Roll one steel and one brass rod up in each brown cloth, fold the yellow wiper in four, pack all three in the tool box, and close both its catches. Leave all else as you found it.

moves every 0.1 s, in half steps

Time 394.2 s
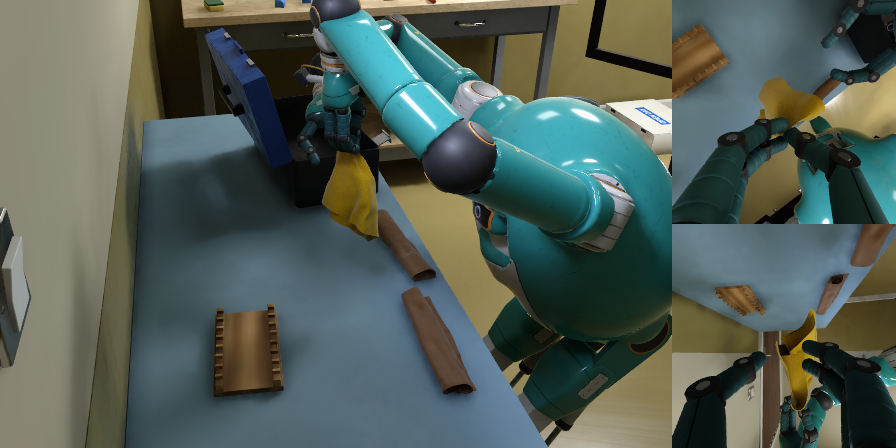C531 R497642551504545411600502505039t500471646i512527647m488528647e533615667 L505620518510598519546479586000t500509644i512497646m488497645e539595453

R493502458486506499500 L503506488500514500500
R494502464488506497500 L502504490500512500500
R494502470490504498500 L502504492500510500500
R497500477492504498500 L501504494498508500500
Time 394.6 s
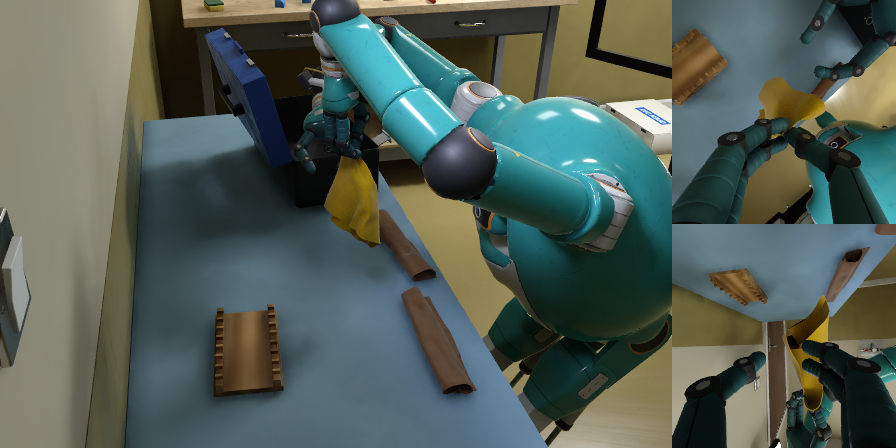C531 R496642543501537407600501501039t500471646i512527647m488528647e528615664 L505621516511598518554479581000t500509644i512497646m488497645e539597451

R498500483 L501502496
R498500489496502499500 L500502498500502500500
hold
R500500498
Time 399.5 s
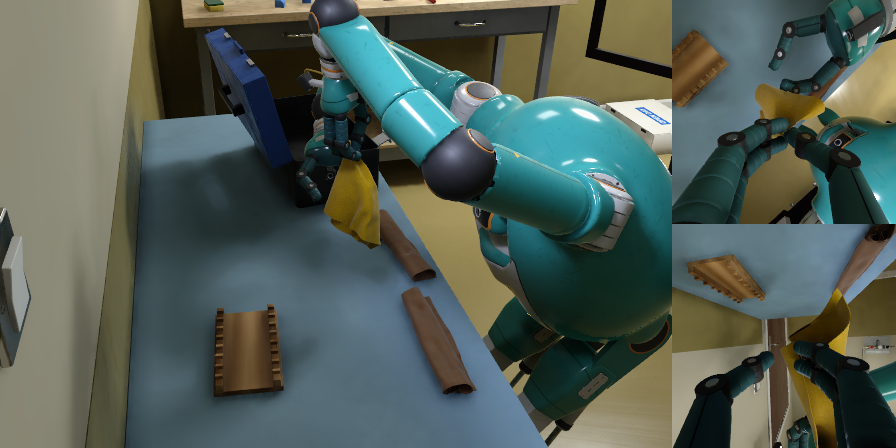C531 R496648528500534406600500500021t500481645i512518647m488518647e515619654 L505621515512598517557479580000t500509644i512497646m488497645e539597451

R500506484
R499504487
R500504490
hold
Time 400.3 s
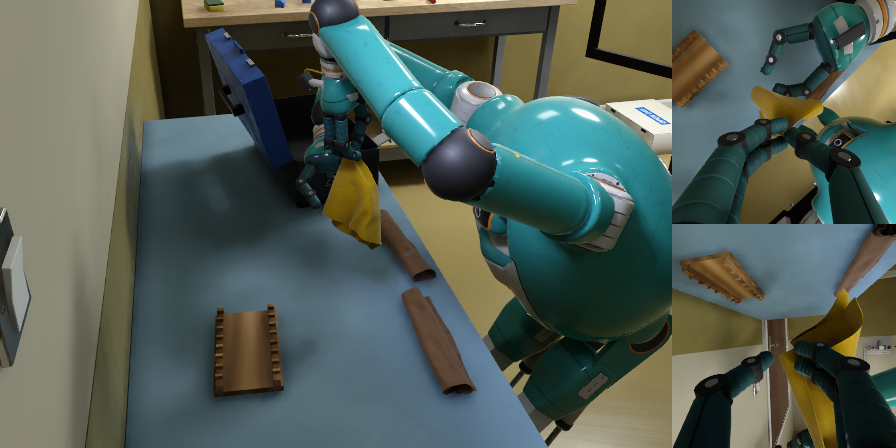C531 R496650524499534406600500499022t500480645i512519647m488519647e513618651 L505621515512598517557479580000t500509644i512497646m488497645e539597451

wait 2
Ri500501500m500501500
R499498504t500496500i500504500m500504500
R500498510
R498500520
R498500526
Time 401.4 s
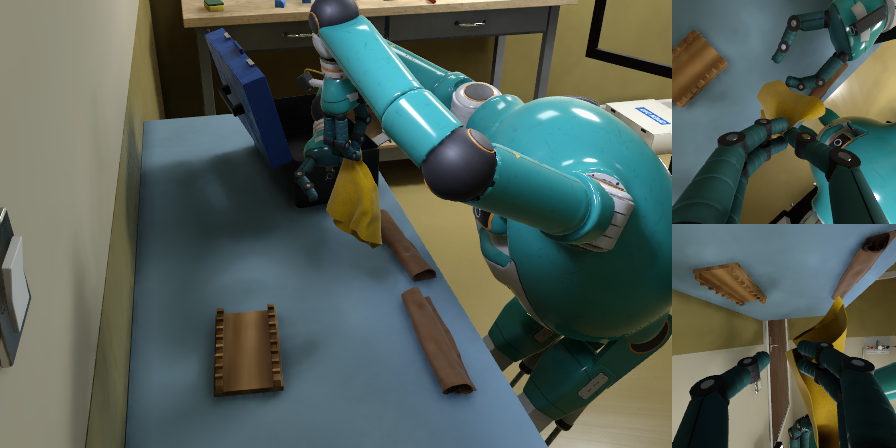C531 R496650531499534406600500499030t500476645i512523647m488523647e518622657 L505621515512598517557479580000t500509644i512497646m488497645e539597451

R499520516
R499518512
R500514508
R501508504
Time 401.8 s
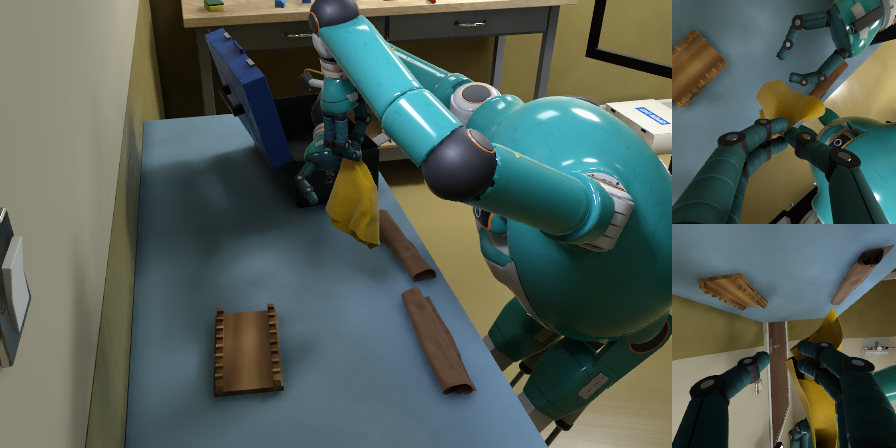C531 R496654534499534406600500499030t500476645i512523647m488523647e519624660 L505621515512598517557479580000t500509644i512497646m488497645e539597451

R502504502
hold
hold
hold
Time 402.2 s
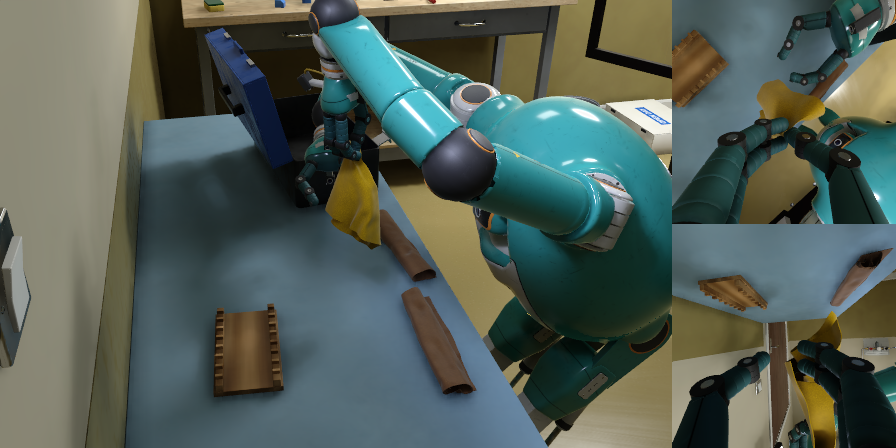C531 R496654535499534406600500499030t500476645i512523647m488523647e519625660 L505621515512598517557479580000t500509644i512497646m488497645e539597451

hold
hold
hold
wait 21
R500500498
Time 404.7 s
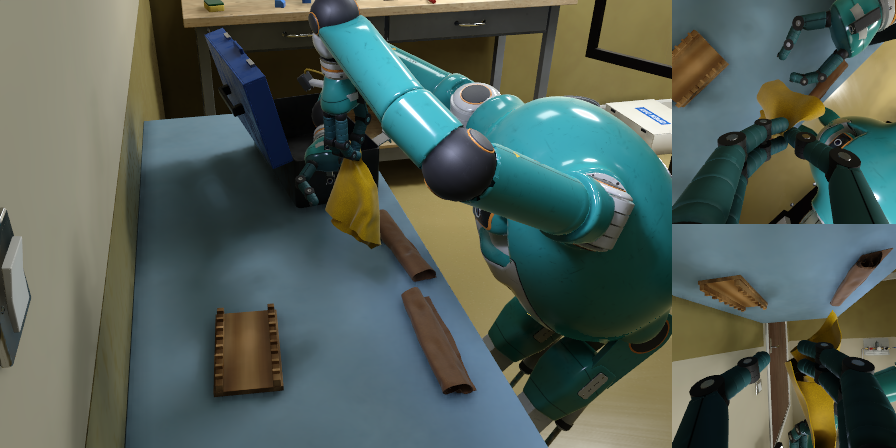C531 R496654535499534406600500499030t500476645i512523647m488523647e519625660 L505621515512598517557479580000t500509644i512497646m488497645e539597451

R501502496
R503504495
R506504491
R506506489
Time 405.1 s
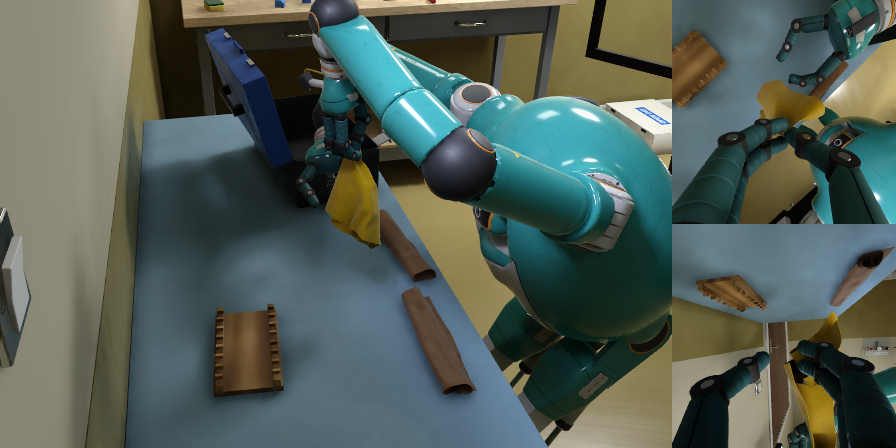C531 R497655533499534406600500499030t500476645i512523647m488523647e519624659 L505621515512598517557479580000t500509644i512497646m488497645e539597451

R507506487
R507508485
R507506485
R506506483
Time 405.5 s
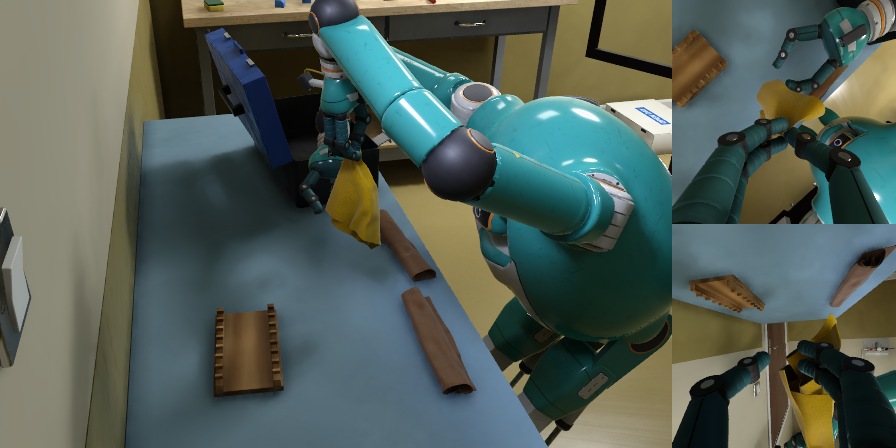C531 R498656530500534406600500499030t500476645i512523647m488523647e516624657 L505621515512598517557479580000t500509644i512497646m488497645e539597451

R502504482
R500504482
R498502481
R499496485
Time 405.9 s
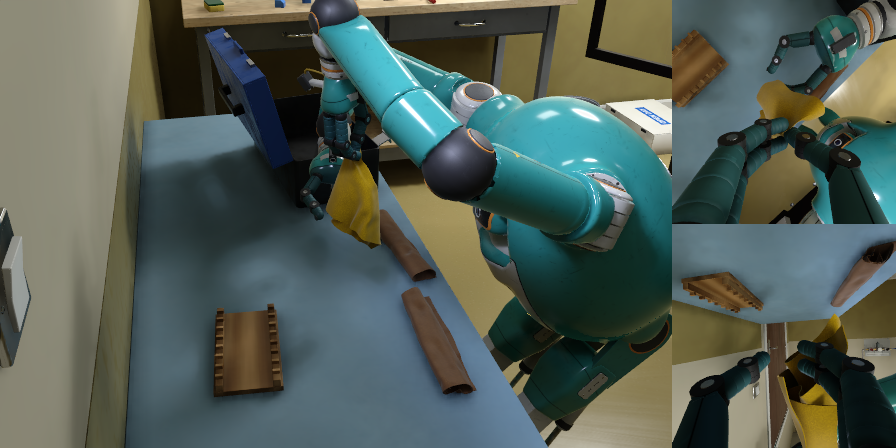C531 R499657527500534406600500499030t500476645i512523647m488523647e514622653 L505621515512598517557479580000t500509644i512497646m488497645e539597451

R501490488
R500486492
R500484492
R499484494
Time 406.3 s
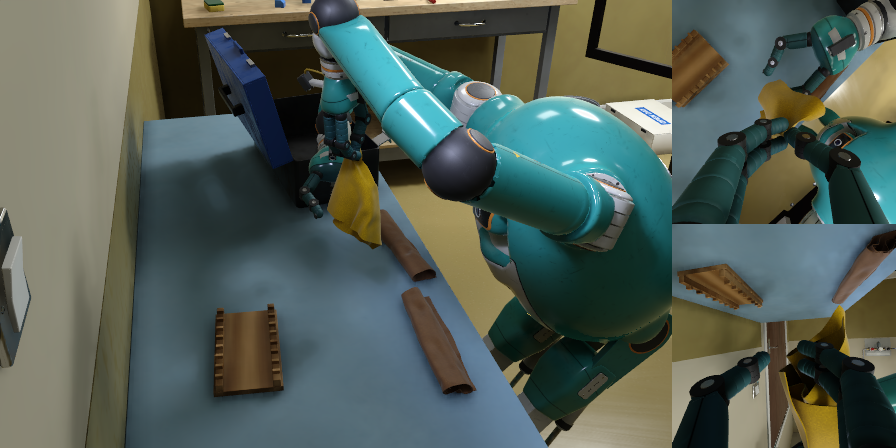C531 R498654524499534406600500499030t500476645i512523647m488523647e513620651 L505621515512598517557479580000t500509644i512497646m488497645e539597451

R499484494
R499484496
R499488496
R499490496
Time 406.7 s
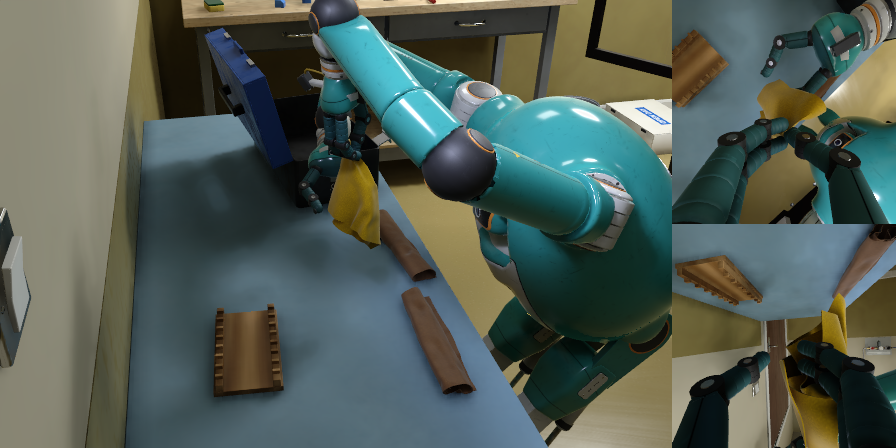C531 R498651523499534406600500499030t500476645i512523647m488523647e512618650 L505621515512598517557479580000t500509644i512497646m488497645e539597451

R501492496
R500494498
hold
hold
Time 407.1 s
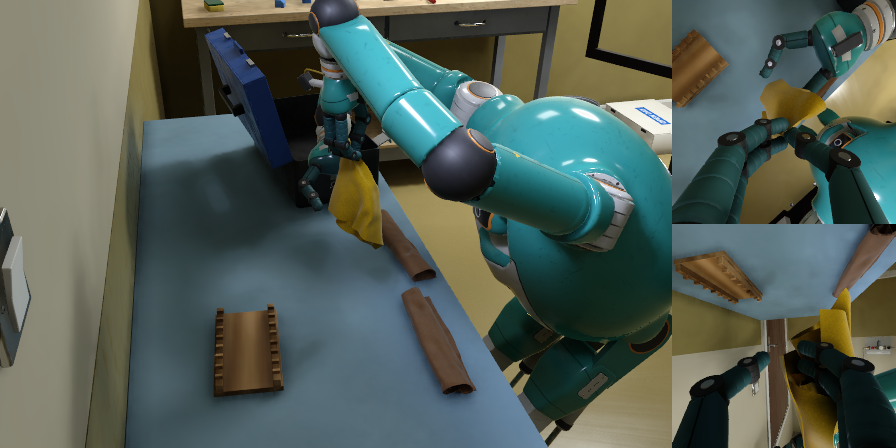C531 R498650523499534406600500499030t500476645i512523647m488523647e512617650 L505621515512598517557479580000t500509644i512497646m488497645e539597451

hold
hold
hold
hold
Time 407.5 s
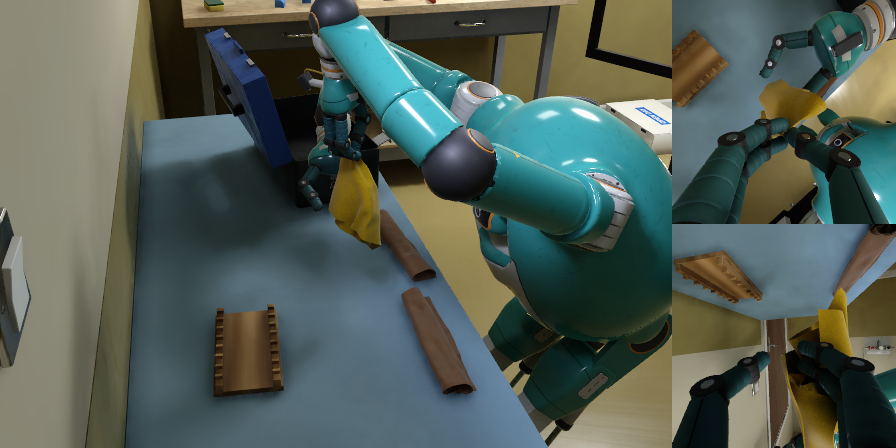C531 R498650523499534406600500499030t500476645i512523647m488523647e512617650 L505621515512598517557479580000t500509644i512497646m488497645e539597451

hold
hold
hold
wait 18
Rt500504500i500495500m500495500
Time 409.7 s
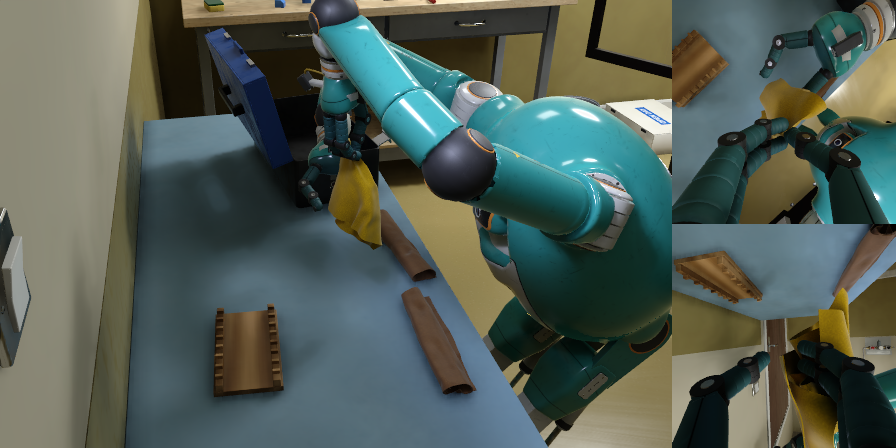C531 R498650523499534406600500499030t500476645i512523647m488523647e512617650 L505621515512598517557479580000t500509644i512497646m488497645e539597451

Rt500505500
R498500500t500505500i500495500m500495500
Rt500505500i500494500m500495500
Rt500505500i500494500m500495500
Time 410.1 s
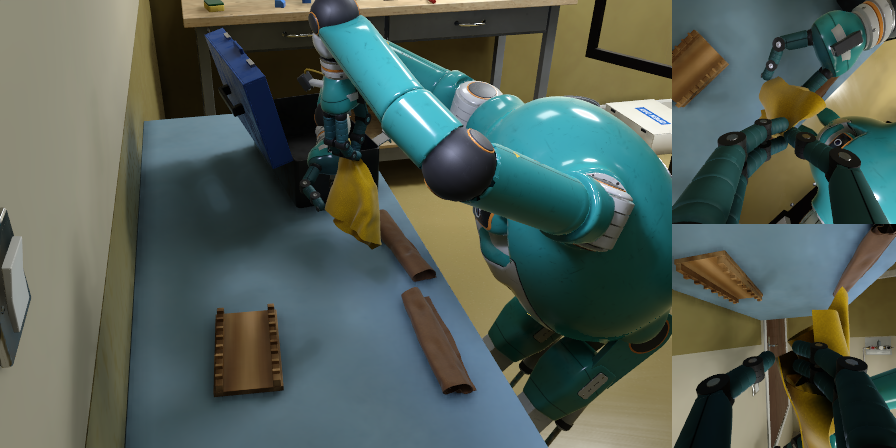C531 R498650523499534406600500499017t500482645i512516647m488516647e512617650 L505621515512598517557479580000t500509644i512497646m488497645e539597451

Rt500505500i500494500m500495500
Rt500505500i500494500m500494500
Rt500505500i500494500m500494500
Rt500505500i500494500m500494500
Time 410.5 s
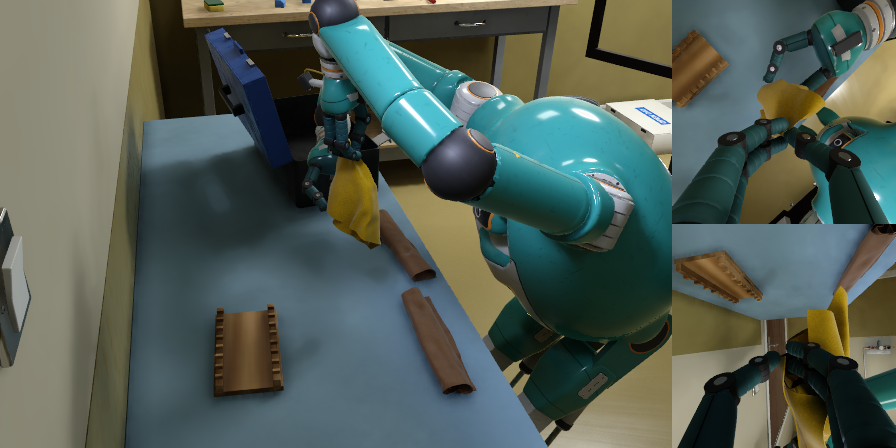C531 R498650523499534406600500499004t500488645i512509647m488510647e512617650 L505621515512598517557479580000t500509644i512497646m488497645e539597451

Rt500505500i500494500m500494500
Rt500505500i500494500m500494500
Rt500505500i500494500m500494500
Rt500505500i500495499m500494499
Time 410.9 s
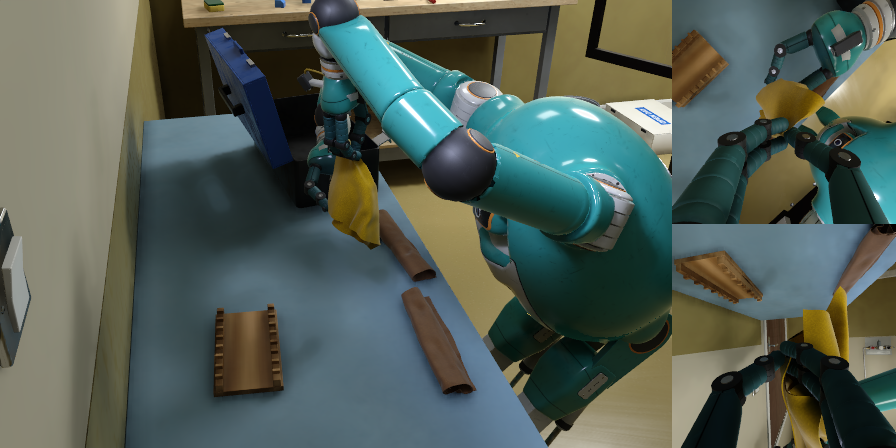C531 R498650523499534406600500499000t500493646i512503647m488505648e512617650 L505621515512598517557479580000t500509644i512497646m488497645e539597451

Rt500506500
Rt500505498i500495498m500494498
Rt500513493i500489495m500487494
Rt500520488i500483492m500481491
Rt500523486i500483490m500479489
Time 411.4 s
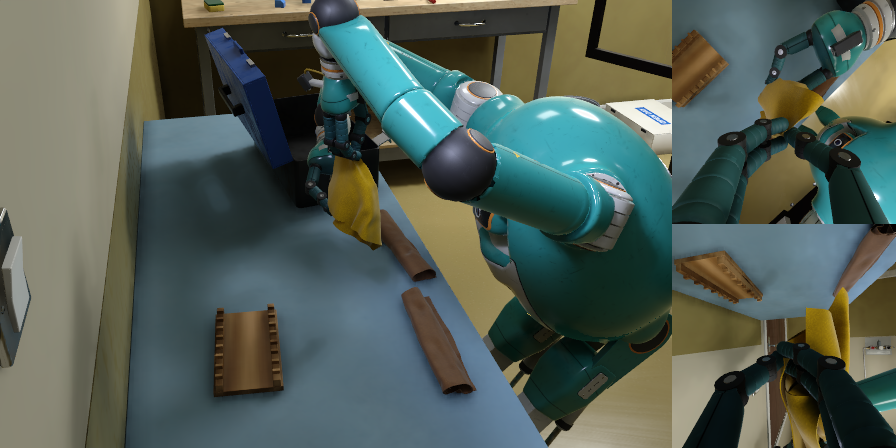C531 R498650523499534406600500499000t500495646i512500646m488504648e512617650 L505621515512598517557479580000t500509644i512497646m488497645e539597451

Rt500522487i500484491
R500500498t500521488m500481490
hold
hold
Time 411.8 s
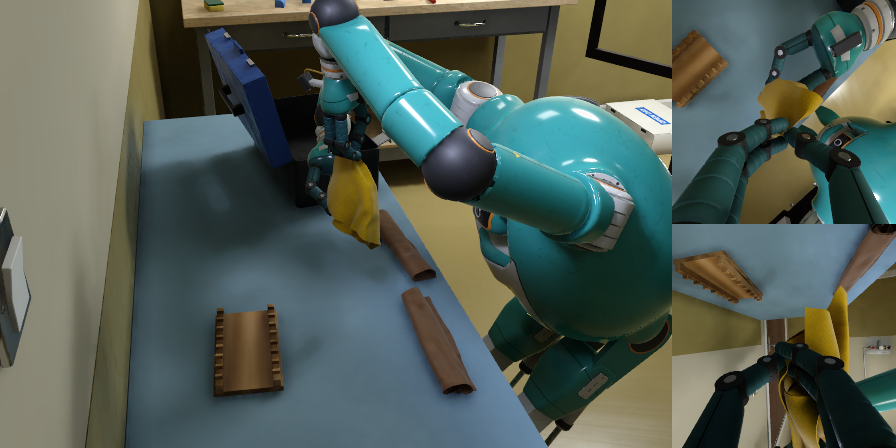C531 R498650522499534406600500499000t500496645i512499646m488503647e512617649 L505621515512598517557479580000t500509644i512497646m488497645e539597451

R498500500
hold
hold
hold
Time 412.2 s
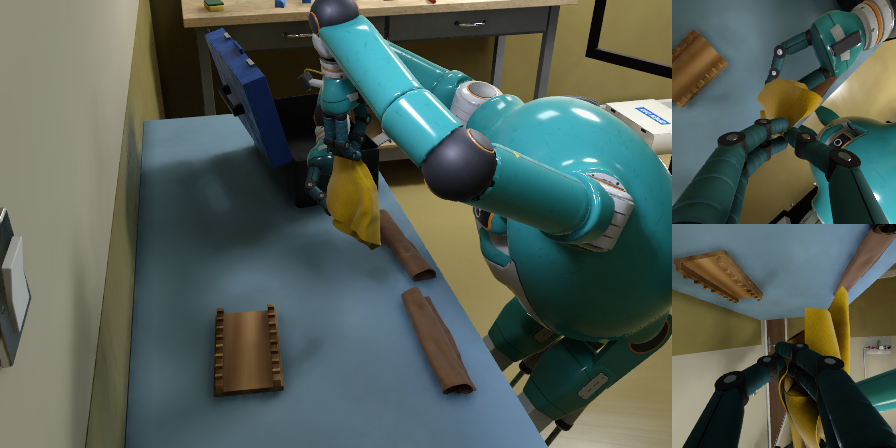C531 R498650522499534406600500499000t500496645i512499646m488503647e512617649 L505621515512598517557479580000t500509644i512497646m488497645e539597451

R498500498
hold
R500500500
hold
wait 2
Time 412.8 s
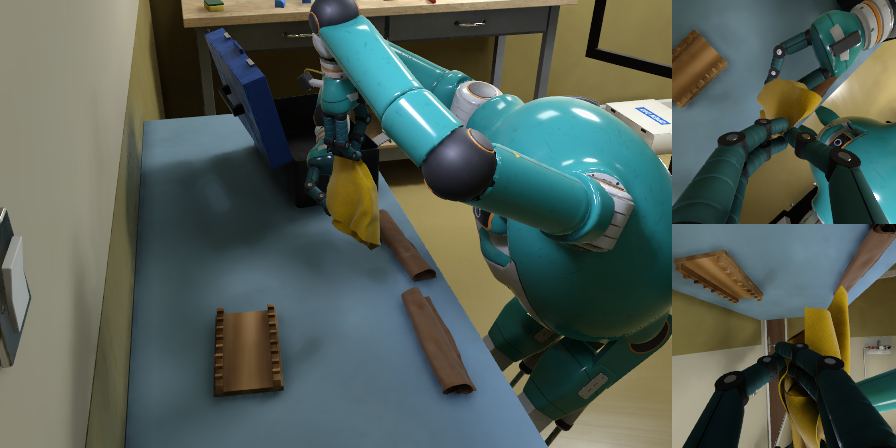C531 R498650522499534406600500499000t500496645i512499646m488503647e512617649 L505621515512598517557479580000t500509644i512497646m488497645e539597451

hold
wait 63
R499496504502500500500 L500502500
R496492509
R493484515504498501500 L500502500
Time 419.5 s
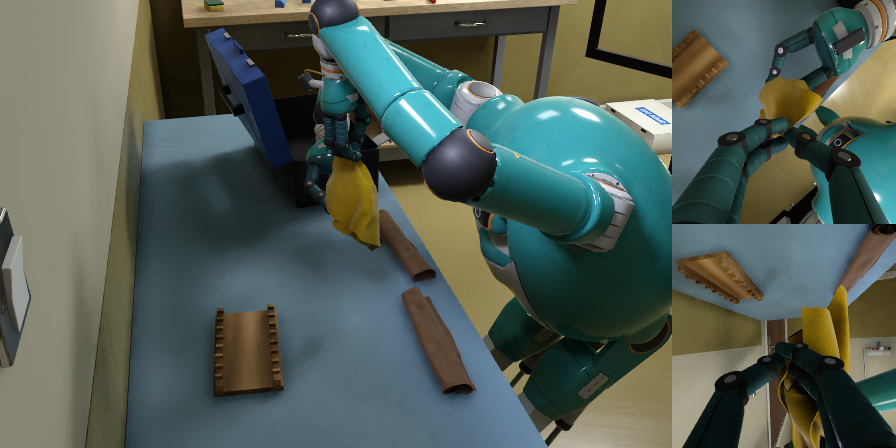C531 R497649523499535406600500499000t500496645i512499646m488503647e513617650 L505622515512598517557479580000t500509644i512497646m488497645e539597451

R491480521508498500500 L500504500
R490474527510498500500e516488512 L500506500
R487470530510496500500e517486514
R487470530510496500500 L502504500
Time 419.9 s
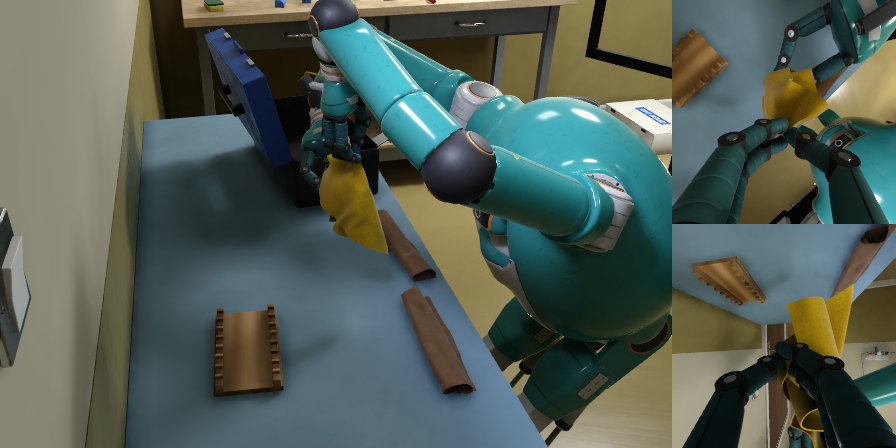C531 R495644528501541409600500501000t500496645i512499646m488503647e516616653 L505623515512598517557479580000t500509644i512497646m488497645e539598451

R487468530510498500500 L500506500
R490468527512498501500 L500506500
R489464522512498501500 L500504500
R492462519514496501500 L500506500
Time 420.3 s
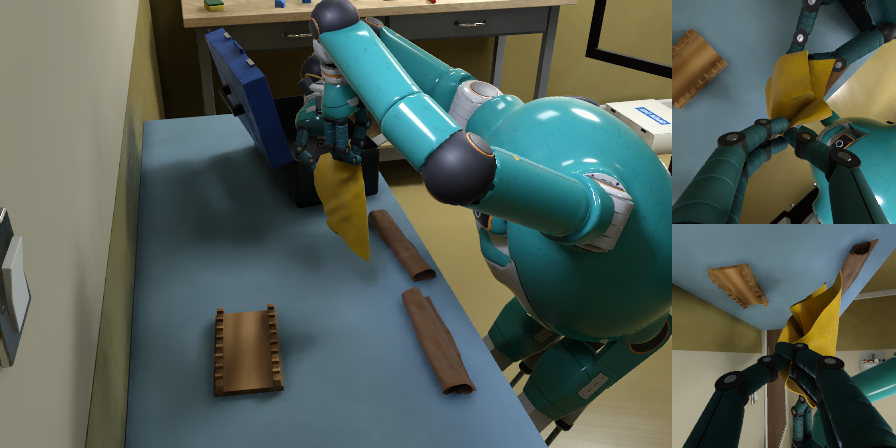C531 R493637534503549413600500503000t500496645i512499646m488503647e518613655 L506624515512598517557479580000t500509644i512497646m488497645e539598450

R492460517515496499500
R495460513515498499500 L500504498
R495464511512498501500 L500504500
R495470511510498502500 L500504500
